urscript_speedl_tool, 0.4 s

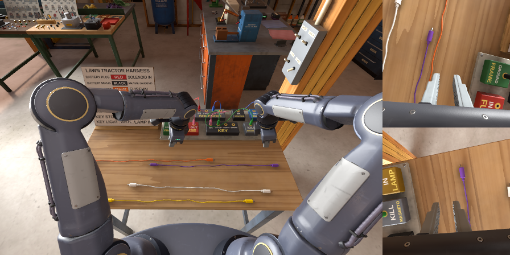R 313 574 421, 28 96 2, -10 5 -99, 22. L -84 573 424, -27 96 7, -13 -11 99, 22. Base. Head 0 49. Camera 693, 0 75 66, 100 0 0

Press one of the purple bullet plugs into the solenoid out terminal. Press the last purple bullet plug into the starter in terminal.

speedl(in_tool([0.049, 0.094, 0.084, -0.01, 0.41, -0.20]), a=5) # right
rq_move(203) # right
speedl(in_tool([0.096, -0.091, 0.090, 0.04, 0.43, 0.46]), a=5) # left
rq_move(203) # left
set_base([0.000, 0.000, 0.000])
set_head([0.00, 0.00])
